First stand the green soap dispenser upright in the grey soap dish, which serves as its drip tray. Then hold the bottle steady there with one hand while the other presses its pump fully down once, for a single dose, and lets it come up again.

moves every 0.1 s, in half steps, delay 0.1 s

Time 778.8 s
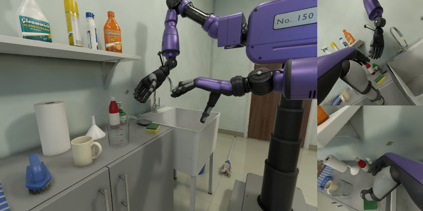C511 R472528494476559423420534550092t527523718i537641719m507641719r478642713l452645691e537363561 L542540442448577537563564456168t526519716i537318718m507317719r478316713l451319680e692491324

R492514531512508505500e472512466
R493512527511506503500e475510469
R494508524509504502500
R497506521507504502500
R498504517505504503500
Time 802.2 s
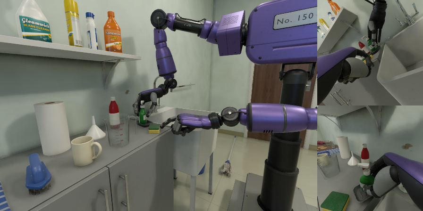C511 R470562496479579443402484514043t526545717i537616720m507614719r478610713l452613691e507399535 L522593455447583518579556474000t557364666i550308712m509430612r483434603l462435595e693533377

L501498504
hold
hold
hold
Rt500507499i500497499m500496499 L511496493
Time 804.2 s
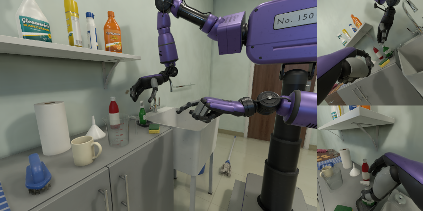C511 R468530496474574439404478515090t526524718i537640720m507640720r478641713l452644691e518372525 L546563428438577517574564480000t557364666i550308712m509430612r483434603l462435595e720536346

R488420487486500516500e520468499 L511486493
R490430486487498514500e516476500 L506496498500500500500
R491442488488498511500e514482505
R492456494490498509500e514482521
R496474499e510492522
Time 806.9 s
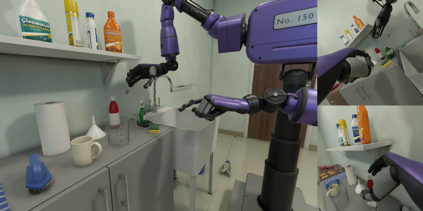C511 R464508491465563431407468518090t526524718i537640720m507640720r478641713l452644691e525363529 L547560426438577517574564480000t557364666i550308712m509430612r483434603l462435595e721536345

done
